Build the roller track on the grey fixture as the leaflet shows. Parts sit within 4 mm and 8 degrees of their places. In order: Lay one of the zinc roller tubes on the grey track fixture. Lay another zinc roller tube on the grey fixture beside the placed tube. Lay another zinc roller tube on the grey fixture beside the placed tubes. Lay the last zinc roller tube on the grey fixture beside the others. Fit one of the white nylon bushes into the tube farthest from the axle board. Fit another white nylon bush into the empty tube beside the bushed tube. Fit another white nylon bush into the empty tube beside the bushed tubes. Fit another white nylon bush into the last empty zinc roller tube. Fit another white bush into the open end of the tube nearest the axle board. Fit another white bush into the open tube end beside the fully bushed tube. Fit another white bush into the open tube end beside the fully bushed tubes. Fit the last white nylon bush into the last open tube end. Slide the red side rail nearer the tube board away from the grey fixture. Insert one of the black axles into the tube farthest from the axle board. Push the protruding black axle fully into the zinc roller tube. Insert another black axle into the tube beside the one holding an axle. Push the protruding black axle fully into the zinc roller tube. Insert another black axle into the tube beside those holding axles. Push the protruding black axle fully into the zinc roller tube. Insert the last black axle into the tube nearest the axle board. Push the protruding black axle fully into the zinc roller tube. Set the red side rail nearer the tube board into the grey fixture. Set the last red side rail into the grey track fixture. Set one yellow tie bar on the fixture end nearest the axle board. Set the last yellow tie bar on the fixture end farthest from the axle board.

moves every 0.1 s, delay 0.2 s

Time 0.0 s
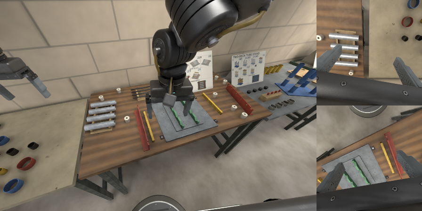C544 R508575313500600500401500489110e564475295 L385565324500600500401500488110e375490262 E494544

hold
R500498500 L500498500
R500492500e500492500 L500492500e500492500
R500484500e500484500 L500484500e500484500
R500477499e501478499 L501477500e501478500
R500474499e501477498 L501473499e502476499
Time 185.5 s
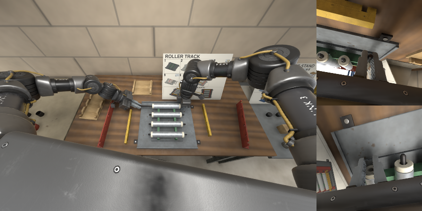C557 R537656346500600500500500400016e582555319 L473654346571571501499500600009e378576316 E510557

L510499500e508499506
L510499499
L507499500
hold
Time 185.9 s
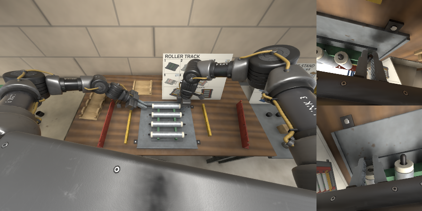C557 R537656346500600500500500400016e582556319 L480655346571571501499500600009e382577319 E510557

hold
R500499499
hold
hold
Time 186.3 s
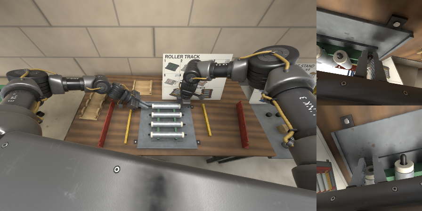C557 R537657346500600500500500400016e582556319 L481655346571571501499500600009e382577319 E510557

R500500500
L500500499500500500513
hold
hold
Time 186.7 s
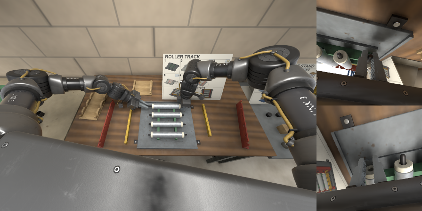C557 R537656346500600500500500400016e582556319 L481655346571571501499500600009e382577319 E510557

L500499500
hold
hold
L493500500
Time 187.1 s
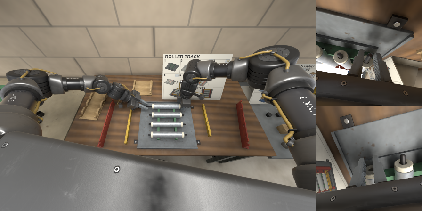C557 R537656346500600500500500400016e582556319 L481655346571571501499500600022e382577319 E510557

L481500500
L475500498
L478500494
L490500491
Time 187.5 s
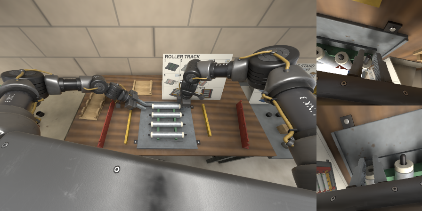C557 R537656346500600500500500400016e582556319 L474655345571571501499500600022e377576316 E510557

L504500491
L516500494
L523500497
L522500499
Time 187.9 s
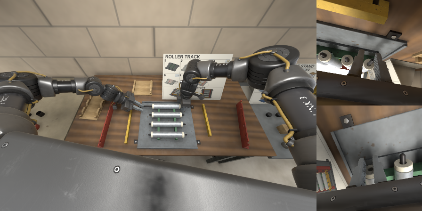C557 R537656346500600500500500400016e582556319 L475655342571570501499500600022e377576315 E510557

L519500499
L512500500
hold
R501494500 L497496500
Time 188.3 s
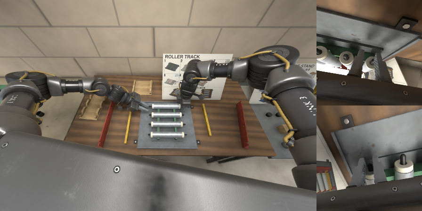C557 R537656346500600500500500400016e582556319 L482655342571571500499500600022e381579318 E510557

R504485500 L490491500
R507472499 L484489498502503502512
R507459497500499501500 L481492493506508505500
R514456493500498504540 L480495489508512507500e491483499
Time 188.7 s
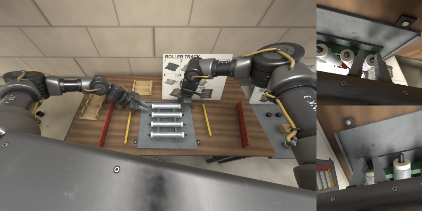C557 R538650346500600500500500400016e584552319 L479652342570571500501499600022e379576317 E510557

R526461488499497508540 L478496488509514508500e492483499
R536467484498496511540 L478496489509514508500e493483499
R540470483498496513540 L478497488509515509500
R540471483499496513540 L478497488508516509500
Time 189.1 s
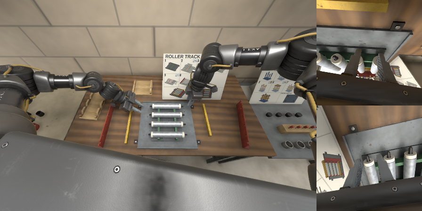C557 R548634342490600499505499400046e603541313 L470650337562578497520488597034e375569316 E510557

R539471482499496513540e557487460 L477497488508516508500
R535472484499496512535 L477496489507516507500
R530475486500497511500 L476496488507516508500
R520484490500498507500 L477496488506516508500
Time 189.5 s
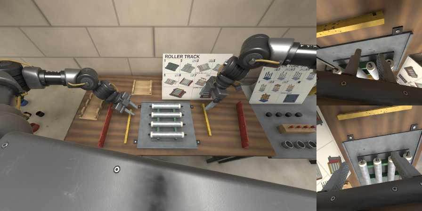C557 R563622335472596497510500401103e626536297 L460649332551586494543481588034e372564315 E510557

R510493495 L477497488506517508500
R502499499499499501500 L477497488505517507500
R499500501 L476497489504517507500
L476496489504518507500
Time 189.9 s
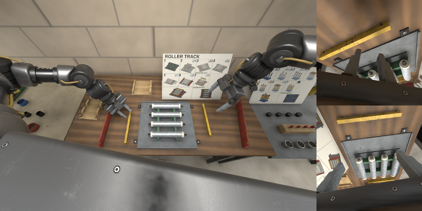C557 R569617332466594496513500401110e632535291 L451647327540591491565479573034e370559314 E510557

L477495489503518507500
L478495488503518507500
L478496488502518507500
L477496488502518507500e499488500
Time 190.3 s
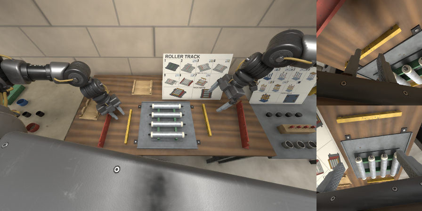C557 R569617333466594496513500401110e633535291 L441645322528595487583483553034e369556313 E510557

L476496488501518506500
L476495488501518506500
L477495488500518506500
L477496488499518506500
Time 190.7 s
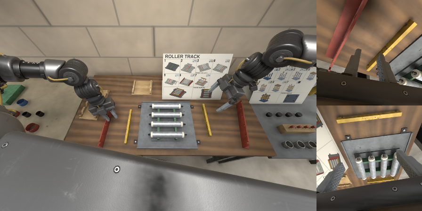C557 R569617333466594496513500401110e633535291 L432643317515597483595490529034e368552312 E510557

L477496489499518506500
L480500491499516505500
L487507493499511504500
L493510496499506502500
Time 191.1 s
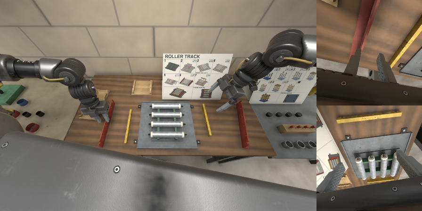C557 R569617333466594496513500401110e633535291 L422642312503598480600498505034e367550312 E510557

hold
L499501500
hold
hold
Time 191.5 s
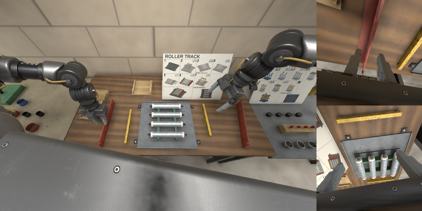C557 R569617332466594496513500401110e633535291 L421645311500598479600500499034e368552312 E510557

L501506512
L501512523
L501519524
L501523517
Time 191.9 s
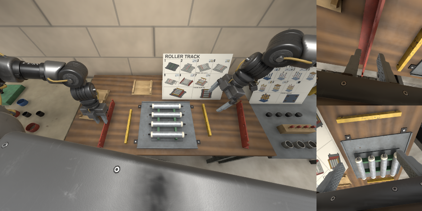C557 R569617333466594496513500401110e633535291 L421647316500598479600500499034e369553314 E510557

L500525508
L500524502e507511505
L500515500
L500505500
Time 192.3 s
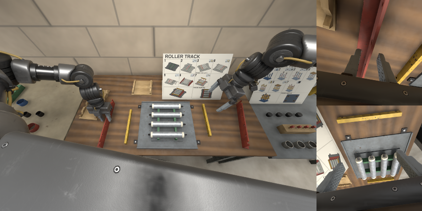C557 R569617333466594496513500401110e633535291 L421657320500598479600500499034e372558316 E510557

hold
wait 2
L499500500500500500466
hold
hold
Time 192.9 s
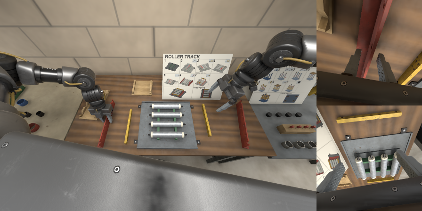C557 R569618333466594496513500401110e633535291 L421658320500598479600500499034e373558317 E510557

hold
hold
L500500499
hold
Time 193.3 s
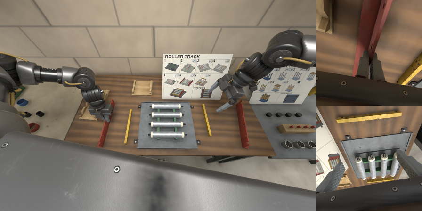C557 R569618333466594496513500401110e633535291 L421658321500598479600500500005e373558317 E510557

hold
L501492499
L504478499
L516471501
L535473501
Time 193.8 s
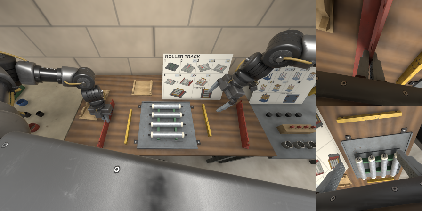C557 R569618332466594496513500401110e633535291 L421655320500598479600500499005e373557316 E510557

L550483500
L556489502500500501500e547499533
L558493501e552500532
L556493501e551501527
